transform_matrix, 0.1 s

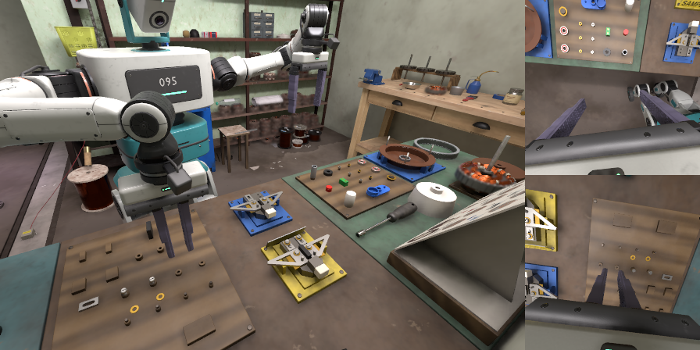R 483 -171 76, 0 1 -100, -23 -97 -1, 25. L 315 401 219, 0 0 -100, 0 -100 0, 128. Base. Camera 832 -282 444, -62 59 -52, 68 74 2
right matrix: 0.972 -0.233 0.002 0.483 -0.233 -0.972 0.006 -0.171 0.001 -0.006 -1.000 0.076; gripper: 0.025
left matrix: 1.000 0.000 0.000 0.315 0.000 -1.000 -0.001 0.401 0.000 0.001 -1.000 0.219; gripper: 0.128
base: 0.000 0.000 0.000

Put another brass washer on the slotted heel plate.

right matrix: 0.972 -0.233 0.004 0.498 -0.233 -0.972 -0.001 -0.214 0.004 0.000 -1.000 0.066
left matrix: 1.000 0.000 0.000 0.315 0.000 -1.000 0.000 0.401 0.000 0.000 -1.000 0.219
